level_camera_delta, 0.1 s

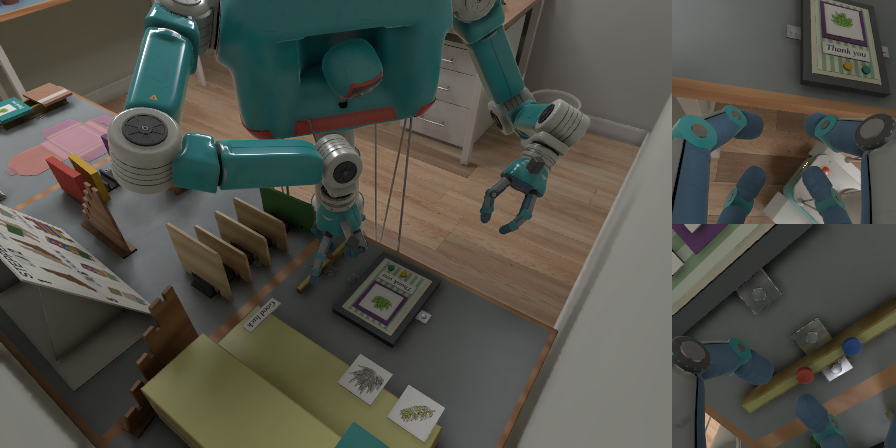R -15 650 614, -1 100 -1, -87 0 49, 23, tips 0 -18 111, 96 0 109, 0 18 111, -96 0 109. L 281 592 625, -56 66 -51, -73 -68 -7, 39, tips 0 26 123, 26 0 123, 0 -26 123, -27 0 123. Camera 691, -2 68 73, 100 3 0

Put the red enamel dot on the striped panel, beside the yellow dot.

R483500507501485500499t500500500i499500501m500500500r500500500 L500500500500500500499t500500500i500500500m500500500r500500500
